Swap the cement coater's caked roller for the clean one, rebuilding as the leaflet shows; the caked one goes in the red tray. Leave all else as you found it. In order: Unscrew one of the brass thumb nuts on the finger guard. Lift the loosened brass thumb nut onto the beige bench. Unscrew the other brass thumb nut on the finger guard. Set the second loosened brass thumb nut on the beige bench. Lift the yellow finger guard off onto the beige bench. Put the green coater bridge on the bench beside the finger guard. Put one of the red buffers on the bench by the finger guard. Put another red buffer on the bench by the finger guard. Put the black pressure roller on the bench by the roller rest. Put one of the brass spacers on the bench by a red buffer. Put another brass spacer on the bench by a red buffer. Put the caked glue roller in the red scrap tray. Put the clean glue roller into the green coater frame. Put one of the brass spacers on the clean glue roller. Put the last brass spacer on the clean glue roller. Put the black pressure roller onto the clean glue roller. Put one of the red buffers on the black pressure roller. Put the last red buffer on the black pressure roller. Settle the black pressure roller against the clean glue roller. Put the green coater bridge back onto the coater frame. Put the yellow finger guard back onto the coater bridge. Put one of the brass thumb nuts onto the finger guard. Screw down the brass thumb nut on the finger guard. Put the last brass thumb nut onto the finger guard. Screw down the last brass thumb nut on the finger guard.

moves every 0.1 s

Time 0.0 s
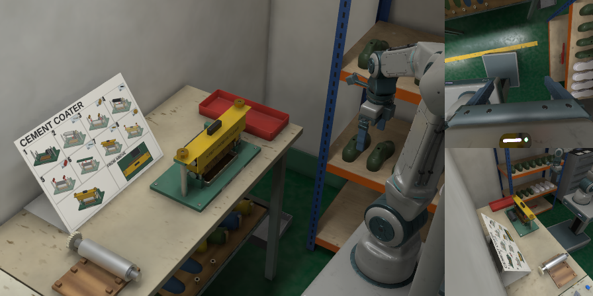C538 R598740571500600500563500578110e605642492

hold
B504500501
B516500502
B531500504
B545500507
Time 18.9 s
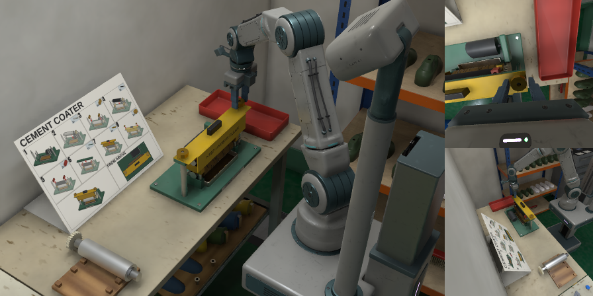C538 R510753633500600501570499572041e539654560

R500500500499561500500
R500500500500561501500
R500500499500561500500
R500500500500562500500
R500501500500562500500
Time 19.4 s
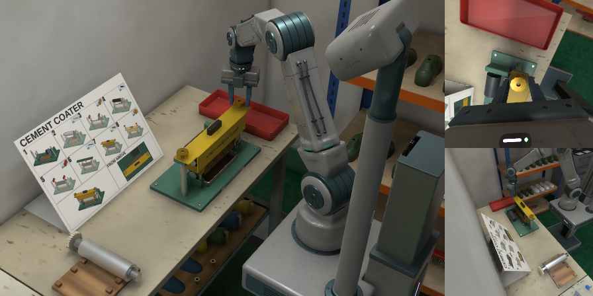C538 R510753633500600501598500479041e533654558

R500501500500562501500
R500500500499561501500
R500500500499561500500
R500500500499561500500
R500500500500562500500
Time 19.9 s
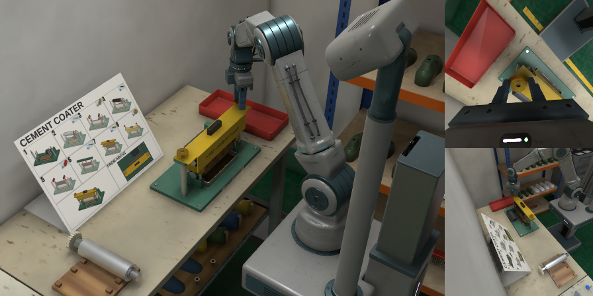C538 R510753633500600501524501403041e527656555

R500500500500562500500
R500500500500561500500
R500501500500557500500
R500500500500537500500
R500500500500513500484
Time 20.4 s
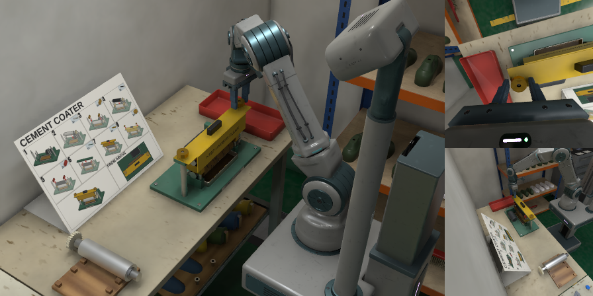C538 R510753633500600501431501427041e519658553

R501500500500496500500
R501500500500485500500
R500500500500466500500
R500500500500449500500
R500500500500440500492
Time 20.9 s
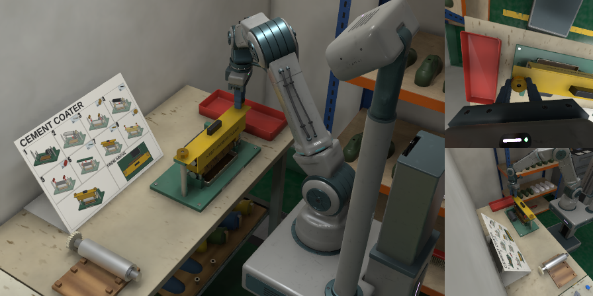C538 R510753634500600501480501402031e523657554

R500500500501438500500
R500500499501438500500
R500499499501438500500
R500499499501438500500
R500499499501439500500
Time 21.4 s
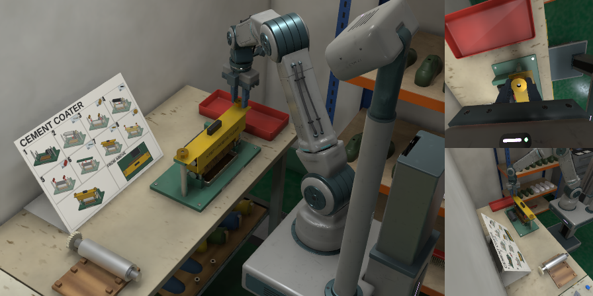C538 R510753634500600500573500432031e530655557

R500499499501439500500
R500499499501438500500
R500499499501438500500
R501499499501438500500
R501499499501438500500
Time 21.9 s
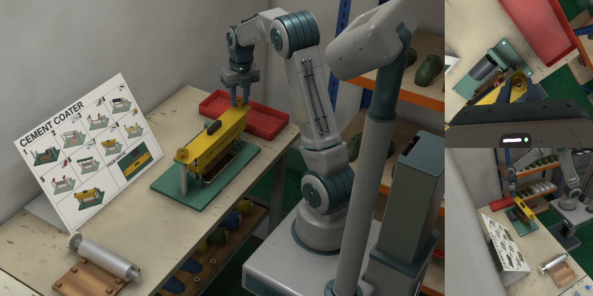C538 R510753634500600501588500547031e537654559

R501499499501439500500
R501499499501439500500
R501499499501438500500
R501499499501438500500
R501498499501439500500
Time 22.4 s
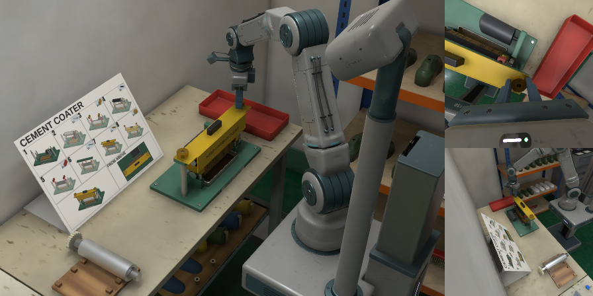C538 R510753634500600500497500600031e542654562

R501498499501439500500
R501498500501438500500
R501498500501438500500
R501498500502438500500
R501498500501439500500
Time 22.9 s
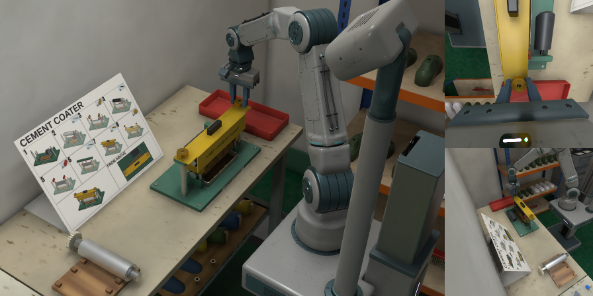C538 R510753633500600500408500540031e548654564

R501498500501443500500
R501498500501463500500
hold
hold
hold
R500500500500500500500
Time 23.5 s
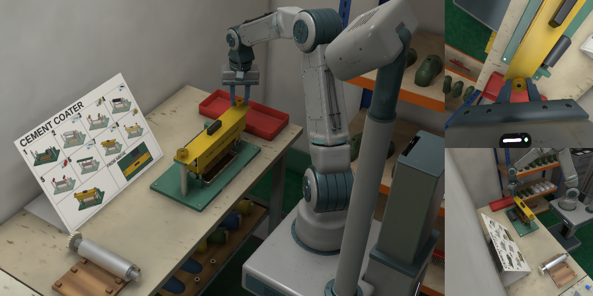C538 R510753633500600500400500498031e550654565

hold
hold
hold
R501499500501506500510
R501498500501515501500
R500499500500534501500
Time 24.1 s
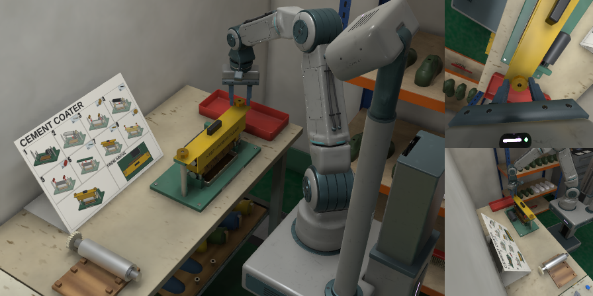C538 R510753633500600501400500507041e550654565

R500500500499551500500
R499500500499560500500
R499500500500562500500
R500500500500562500500
R500500500500561500500
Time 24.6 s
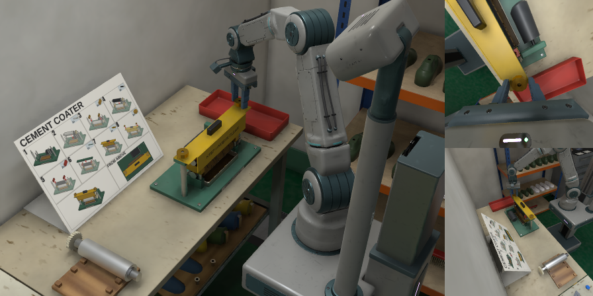C538 R510753633500600501456499590041e545654562

R500500500500561501500
R500500500500561501500
R501500500499562500500
R500500500499562500500
R500500500500562500500
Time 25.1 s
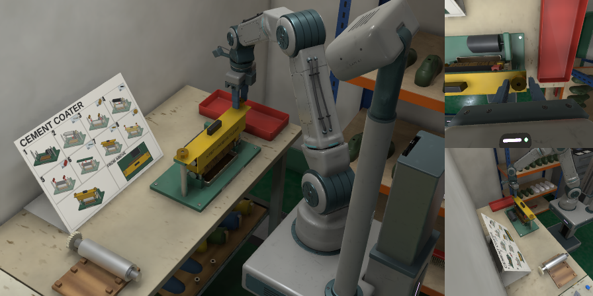C538 R510753634500600501561500579041e539654560

R500500500500561500500
R500500500499561501500
R500500500499561501500
R500500500500562500500
R500500500500562500500
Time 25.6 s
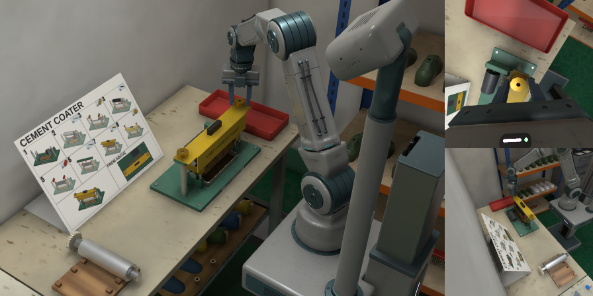C538 R510752634500600501598501479041e534654557

R500501500500562500500
R501501500499561500500
R500500499499561500500
R500500500500561501500
R500500500500562500500
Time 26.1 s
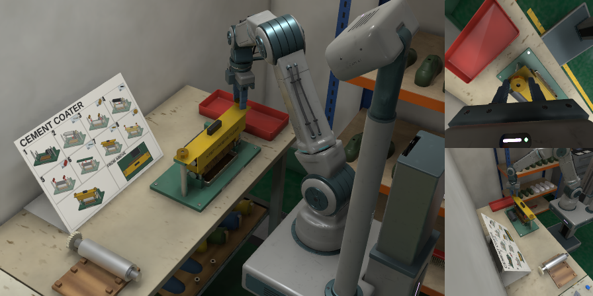C538 R510753633500600501524501403041e527655555

R500500500500562500500
R499500500500561500500
R500500500500557500500
R500500500500537500500
R500500500500513500484
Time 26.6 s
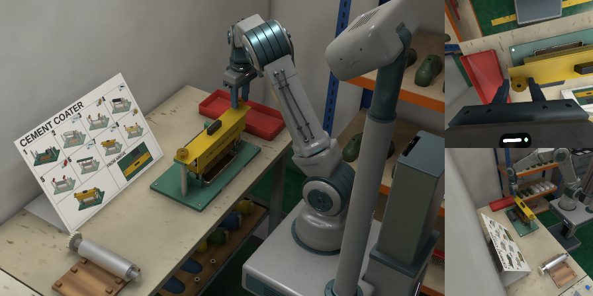C538 R510752634500600501432501426041e520658553

R501500500500496500500
R501500500500485500500
R500500500500466500500
R500500500500449500500
R500500500500440500492
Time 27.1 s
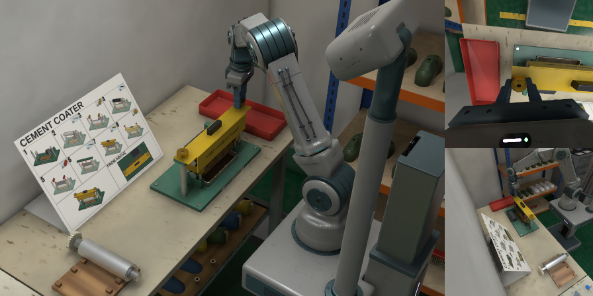C538 R510752634500600501470501405031e523657554

R500500500500438500500
R500500499501438500500
R500500499501438500500
R500500499501438500500
R500499499501439500500
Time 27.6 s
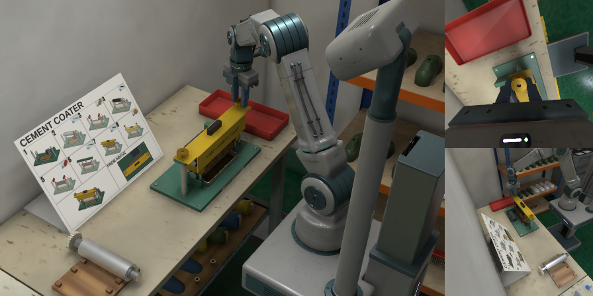C538 R510753634500600501573501432031e531655557

R500499499501439500500
R500499499501438500500
R501499499501438500500
R501499499501438500500
R501499499501439500500
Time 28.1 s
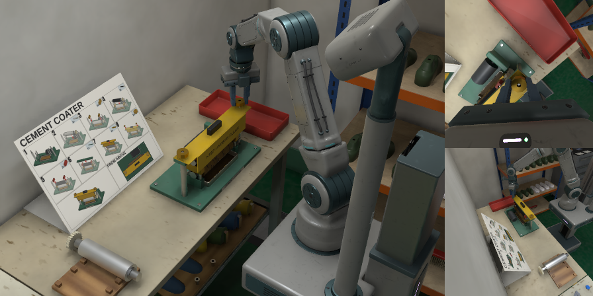C538 R510753634500600501593500536031e537654559

R501499499501439500500
R501499499501438500500
R501499499501438500500
R501499499501439500500
R501499499501439500500
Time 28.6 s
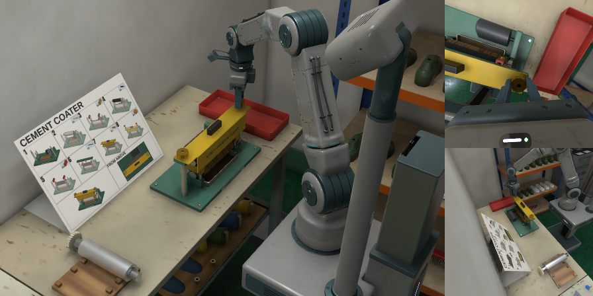C538 R510753634500600500508500600031e542654562

R501499499501438500500
R501499500501438500500
R501498500502438500500
R501498500502439500500
R501498500501439500500
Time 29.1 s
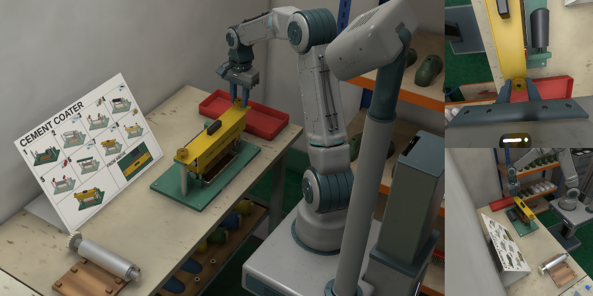C538 R510753633500600500414500550031e548654564

R501498500501442500500
R501498500501463500500
R501498501501486501500
hold
hold
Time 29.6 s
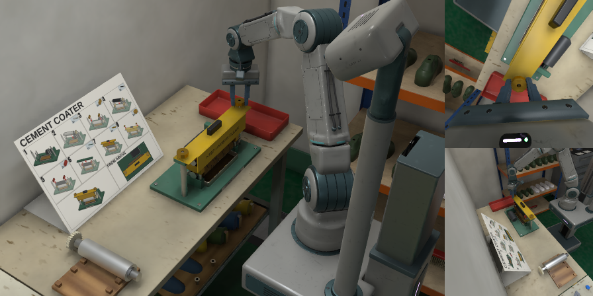C538 R510753633500600500400500497031e551654565

R500500500500500500500
hold
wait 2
R501499500501507501510
R501499501501517501500
R501498501500535500500
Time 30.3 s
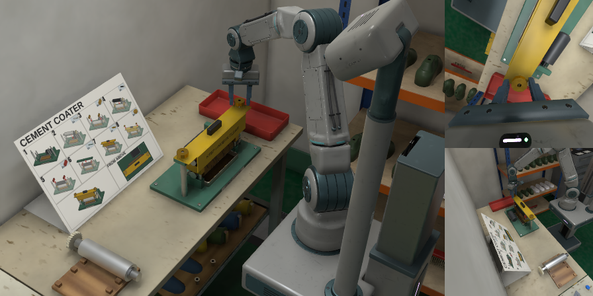C538 R510752633500600501400500508041e550654565

R499499500500551500500
R499500499500559501500
R500500499500561501500
R500500500500562501500
R499500500499562500500
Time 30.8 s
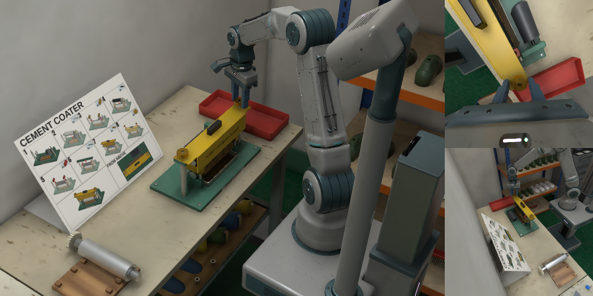C538 R510752633499600501445499584041e545653562

R500500500499562500500
R501500501499561500500
R500500500500561500500
R500500500500562500500
R500500500500562501500
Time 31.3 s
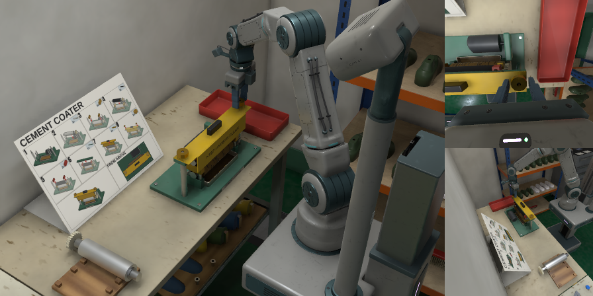C538 R510752633500600501561499579041e539654560

R500501500500561501500
R500500500499561500500
R500500500499562500500
R500500500500562500500
R500501499500561500500
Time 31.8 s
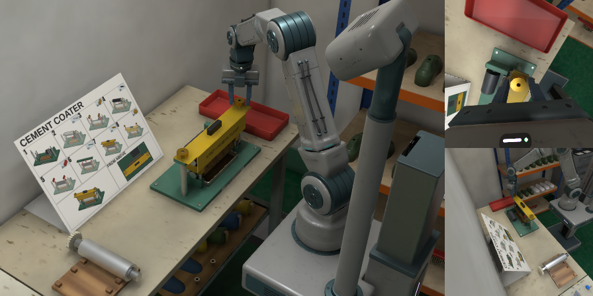C538 R510752634500600501599500490041e534654557

R500500499500561501500
R500500500500562501500
R500500500499562500500
R500501500499561500500
R500501500500561500500
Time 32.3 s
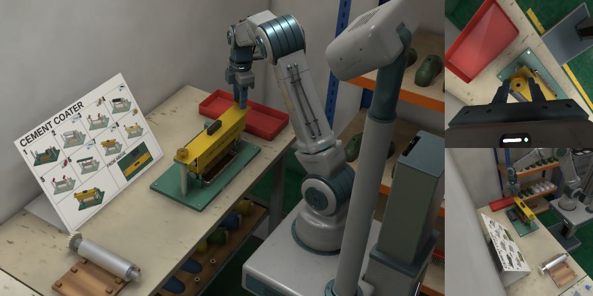C538 R510752633500600501524501403041e527655555

R501500500500562500500
R500500500500562500500
R500500500500557500500
R500500500500536500500
R500500500500513500484
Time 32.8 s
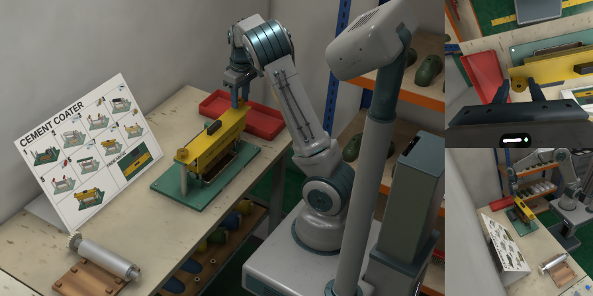C538 R510752633500600501433501426041e520658553

R500500500500496500500
R500500500500485500500
R500500500500468500500
R500500500500453500500
R500500500500446500492
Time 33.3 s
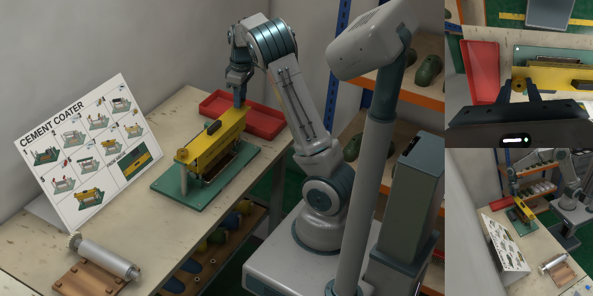C538 R510752634500600501467501406031e523657554

R500499500500444500500
R500499500501444500500
R500499499501444500500
R500499499501444500500
R500499499501444500500
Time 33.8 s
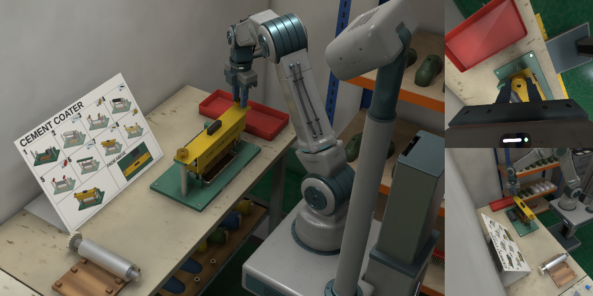C538 R510752634500600501555501416031e530655556

R500499499500444500500
R500499499500444500500
R500499498500444500500
R501499498500444500500
R501499498500444500500
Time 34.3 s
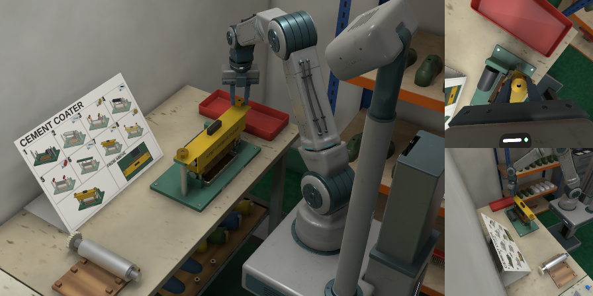C538 R510752634500600501599500513031e536654558

R501499498501444500500
R501498498501444500500
R501498498501444499500
R501498499501444499500
R502498499501444499500
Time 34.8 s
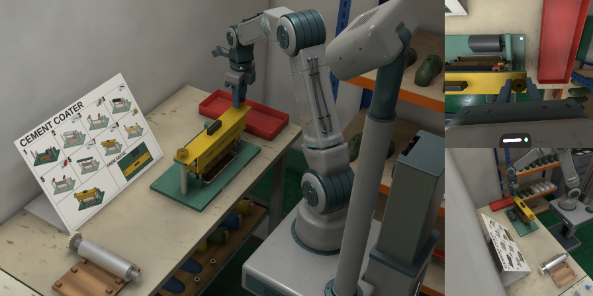C538 R510752634499600500540500592031e541654561

R502498499501444499500
R502498499501444499500
R501499500501444499500
R501499500500448500500
R501498500500467500500
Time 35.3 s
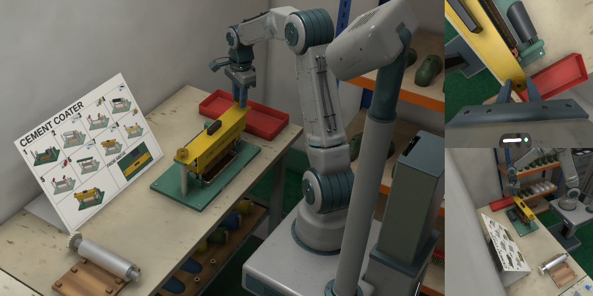C538 R510752633500600501444499583031e546654562

R501497500500487500500
R501496500
R501496500
R501497500
hold
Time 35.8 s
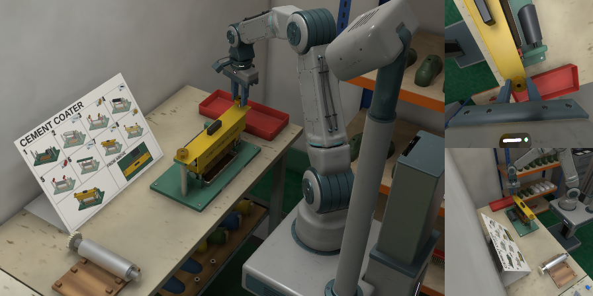C538 R510751633499600501435499576031e546653562

hold
hold
R501489500
R502479500500502500500
R507480499500508500500
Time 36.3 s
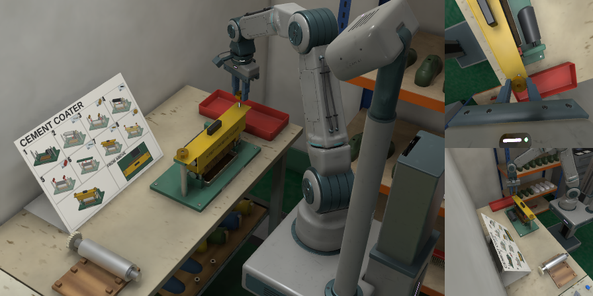C538 R511745633499600501437499578031e547652561

R511488498500515500500
R516497498500523500500
R520504498500528500500
R522509498499531500500
R522512498499531500500
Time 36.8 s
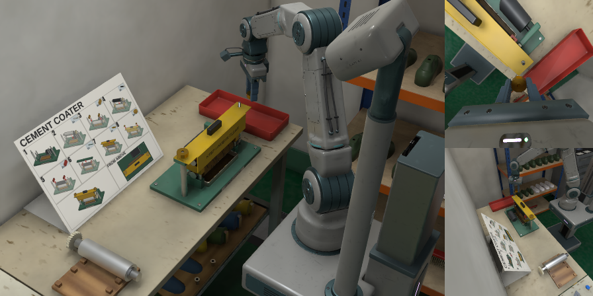C538 R520746632499600501479499598031e549650557

R522514497500531500500
R522515497500531500500
R523518497500531500500
R522524498500530500500
R521533498500529500500
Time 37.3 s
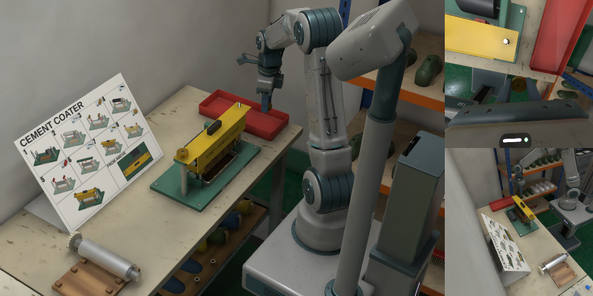C538 R532757631499600501534499594031e549650557

R519541498499526500500
R513547499499518500500
R507550499500510500500
R502548499
R501544499
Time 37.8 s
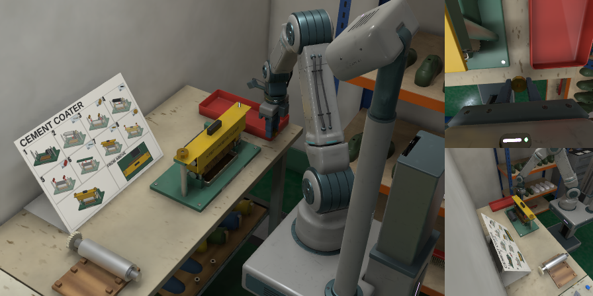C538 R537782630500600500555500583031e547657569

R500537500
R500531500500500500500
R500522500
R500514500
R500507500
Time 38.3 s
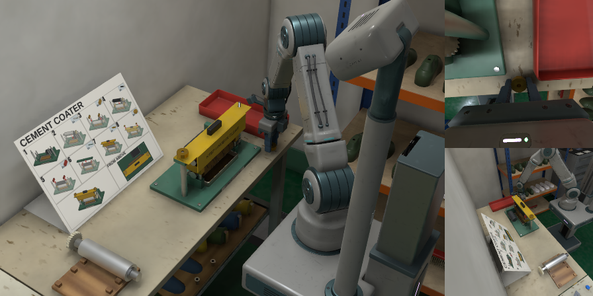C538 R537795630500600500555500583031e545664578

hold
hold
R499500500500501500515
hold
R500499500
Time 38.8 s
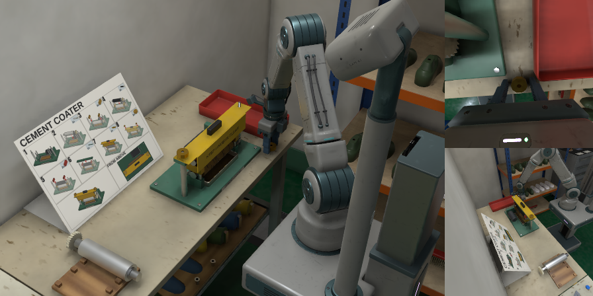C538 R537795630500600500556500583046e544664579

R500496500
R500487500
R500476500
R501466500
R501459500
